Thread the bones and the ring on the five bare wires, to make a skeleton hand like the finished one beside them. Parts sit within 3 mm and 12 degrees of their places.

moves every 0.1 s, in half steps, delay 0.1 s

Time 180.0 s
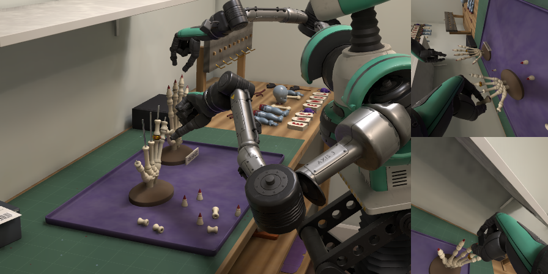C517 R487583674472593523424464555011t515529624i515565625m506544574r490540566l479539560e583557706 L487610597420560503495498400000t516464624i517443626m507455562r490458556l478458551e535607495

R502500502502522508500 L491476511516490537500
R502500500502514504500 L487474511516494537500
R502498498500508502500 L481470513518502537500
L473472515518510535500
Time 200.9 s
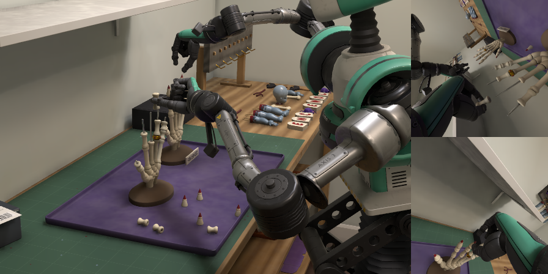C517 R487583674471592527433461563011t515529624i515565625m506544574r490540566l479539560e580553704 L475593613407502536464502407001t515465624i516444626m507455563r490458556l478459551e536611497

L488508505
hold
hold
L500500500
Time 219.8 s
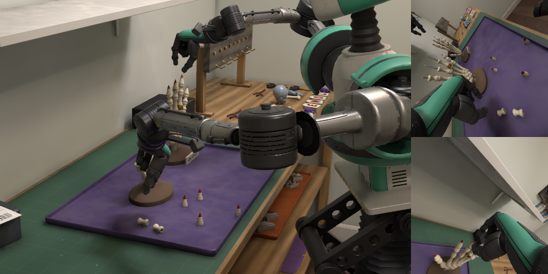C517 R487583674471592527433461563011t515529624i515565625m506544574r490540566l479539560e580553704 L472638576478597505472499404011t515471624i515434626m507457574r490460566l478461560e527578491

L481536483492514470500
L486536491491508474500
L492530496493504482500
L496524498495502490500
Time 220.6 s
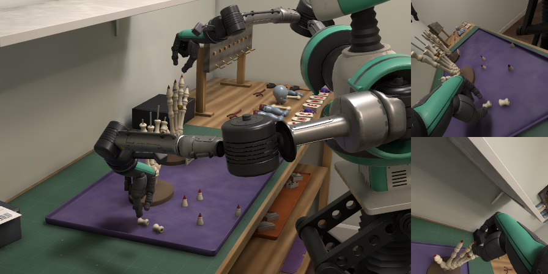C517 R487583674471592527433461563011t515529624i515565625m506544574r490540566l479539560e580552704 L470648572502600501463501407011t515471624i515434626m507457574r490460566l478461560e523584505

L500502500t500502500i500499499
L500514500498500502500
L500528500
L500532502
L500526500
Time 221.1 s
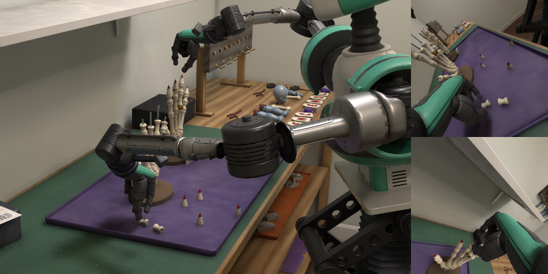C517 R487583674471592527433461563011t515529624i515565625m506544574r490540566l479539560e580553704 L470652573501600500463500407013t515473624i515434625m507457574r490460566l478461560e523586506

L500518500
L500512500
L500508500
hold
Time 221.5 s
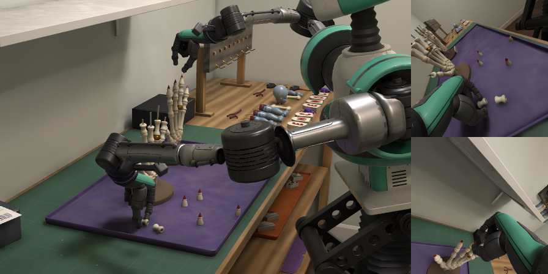C517 R487583674471592527433461563011t515529624i515565625m506544574r490540566l479539560e580552704 L469655573501600500463500407013t515473624i515434625m507457574r490460566l478461560e523587506

Li500499501
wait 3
Lt500497500i500502500
L502504498t500495500i500505500
Lt500495500
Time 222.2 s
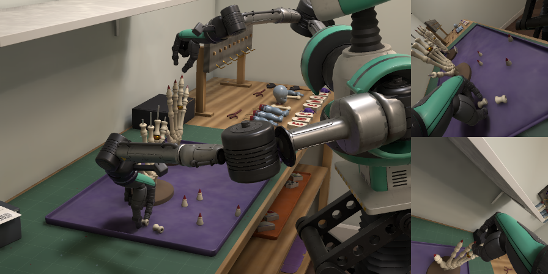C517 R487583674471592527433461563011t515529624i515565625m506544574r490540566l479539560e580553704 L470655573501600500463500407012t515472624i515435625m507457574r490460566l478461560e523588506

L500504498t500495500i501505500
Lt500496500i501506500
L500502498t500496500i501507500
Lt500496500i501507500
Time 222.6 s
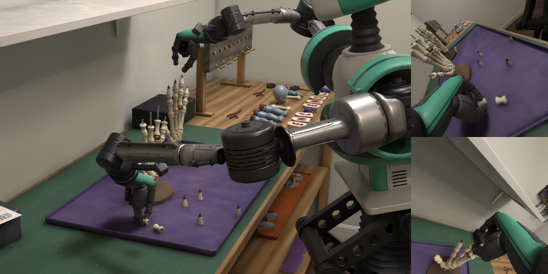C517 R487583674471592527433461563011t515529624i515565625m506544574r490540566l479539560e580553704 L470655573501600500463500407004t516467624i516439626m507457574r490460566l478461560e523588506

Li501506499
Lt500496499i501507498r500500499l501500499
Lt500491497i501510496m500500497r500500497l501500497
hold
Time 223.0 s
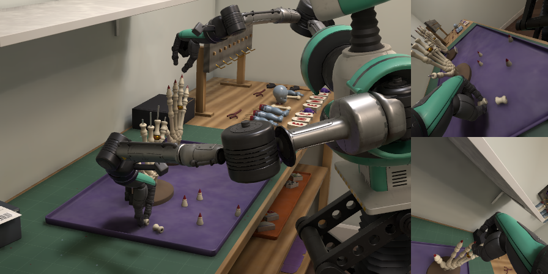C517 R487583674471592527433461563011t515529624i515565625m506544574r490540566l479539560e580553704 L470655573501600500463500407002t515466625i516442626m507457574r490460566l479461559e523587506

Lt501489497i502510497m500500497r500500497l501500497
L500502498t501490497m500500497r500500497l501500498
Lm500500497l500500498
Li501510497m500500497r500500497l500500498
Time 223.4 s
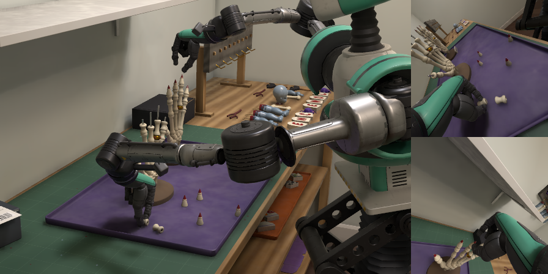C517 R487583674471592527433461563011t515529624i515565625m506544574r490540566l479539560e580553704 L470655573501600500463500407001t515465625i516443626m507457570r490460562l479461556e523587506

L500500498
L500490498m500500497r500499497l500499498
L502474502
L511448513498500502500
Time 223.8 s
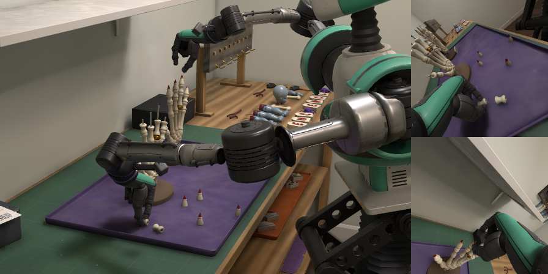C517 R487583674471592527433461563011t515529624i515565625m506544574r490540566l479539560e580553704 L470654573501600500463500407001t515466625i516443626m507456566r490460559l479460553e523586506

L523432523498498506500m500500497r500499498l500499498
L530438529499494518500
L532458530500492532500e511460447
L534470532500492538500m500499499r499499499l500499499
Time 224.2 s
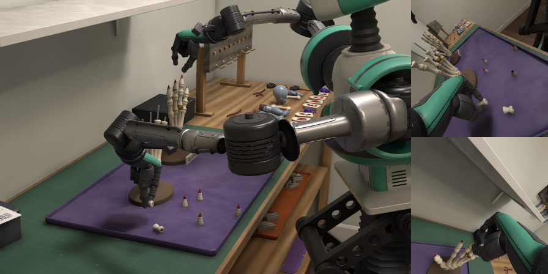C517 R487583674471592527433461563011t515529624i515565625m506544574r490540566l479539560e580553704 L474642577492600498466496406001t515466625i516443626m507456563r490459557l478459551e524579498

L536468534502492540500
L538462538504494540500
L540454542506496542500
L540450544508498540500
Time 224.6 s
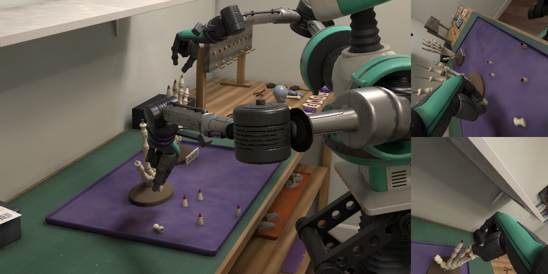C517 R487583674471592527433461563011t515529624i515565625m506544574r490540566l479539560e580553704 L480635585464593498473488404001t515466625i516443626m507455563r490458556l478458551e527571491

L536448544508498540500
L526448541508496540500
L518452539506496540500
L510456536506494540500
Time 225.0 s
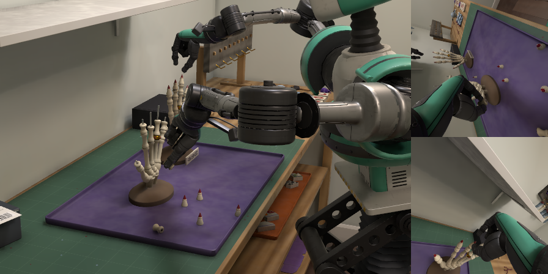C517 R487583674471592527433461563011t515529624i515565625m506544574r490540566l479539560e580553704 L485624594439579502479486403001t515466625i516443626m507455563r490458556l478458551e527565491

L504458534506494542500
L498460532508494542500t502489497i502509497r500499500e491508518
L491458528510496542500
L487458525512500539500
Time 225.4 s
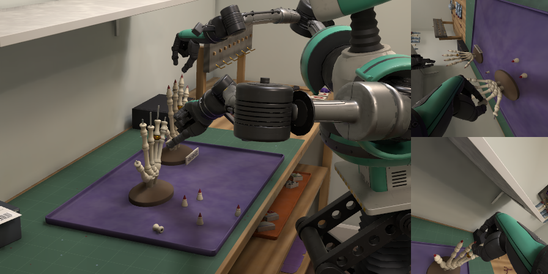C517 R487583674471592527433461563011t515529624i515565625m506544574r490540566l479539560e580553704 L485615601419559502487486402001t515466625i516443626m507455563r490457556l478458551e525566495

L481460521514502537500
L477460519518506537500
L477462519520508537500
L477462521520508537500
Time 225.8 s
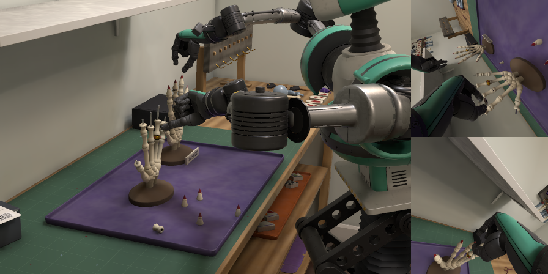C517 R487583674471592527433461563011t515529624i515565625m506544574r490540566l479539560e580553704 L480605605407536509488493401001t516465625i517443626m507455563r490457556l478458551e525573494

L477464525518506537500
L478468531514502535500
L480474533512500533500
L481488525507498524500
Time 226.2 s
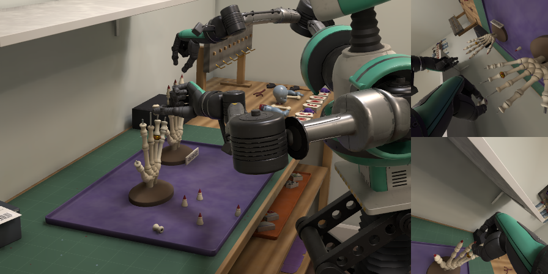C517 R487583674471592527433461563011t515529624i515565625m506544574r490540566l479539560e580553704 L475598611402510514486501401001t516465625i517443626m507455563r490457556l478458551e525583498

L481502515505498514500e497520518
hold
L496504502
L500500500500500502500
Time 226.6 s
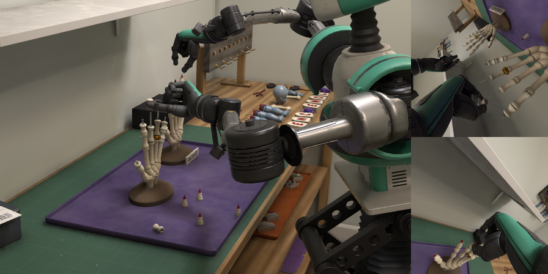C517 R487583674471592527433461563011t515529624i515565625m506544574r490540566l479539560e580553704 L472597614401501514487502401001t516465625i517443626m507455563r490457556l478458551e524585500

hold
hold
hold
L502500502504500500500
L502502502506500500500
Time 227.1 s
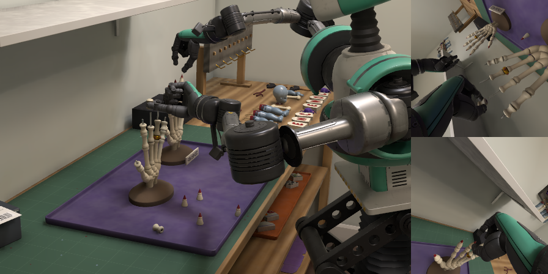C517 R487583674471592527433461563011t515529624i515565625m506544574r490540566l479539560e580553704 L472597614401501513487502401001t516465625i517443626m507455563r490457556l478458551e524586500

L502506502506500500500
L502508500
L502510500
L500510500
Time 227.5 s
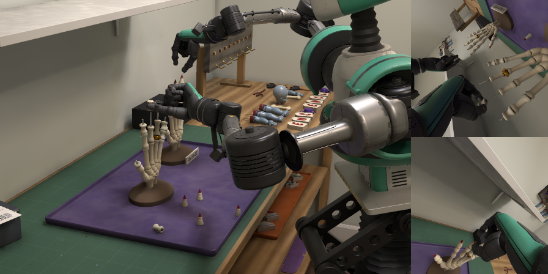C517 R487583674471592527433461563011t515529624i515565625m506544574r490540566l479539560e580553704 L472599614401500513487506401001t516465625i517443626m507455563r490457556l478458551e525589501

L500510500
L500508500
L500508500
L500508500
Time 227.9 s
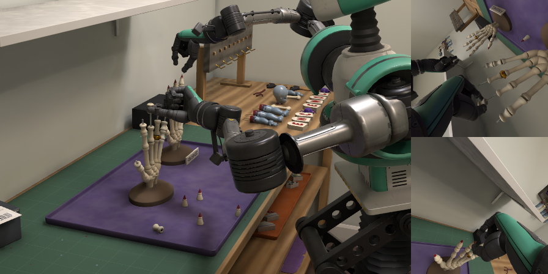C517 R487583674471592527433461563011t515529624i515565625m506544574r490540566l479539560e580553704 L472601614401500513487506401001t516465625i517443626m507455563r490457556l478458551e525590501

Lt503489497
hold
hold
L500512500
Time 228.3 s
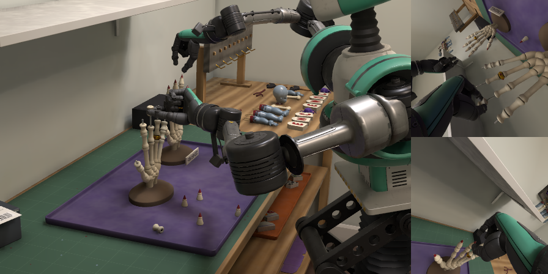C517 R487583674471592527433461563011t515529624i515565625m506544574r490540566l479539560e580553704 L472602614401500513487506401001t517465625i517443626m507455563r490457556l478458551e525591501

L500526500
L500534500
L500530500
L500520500
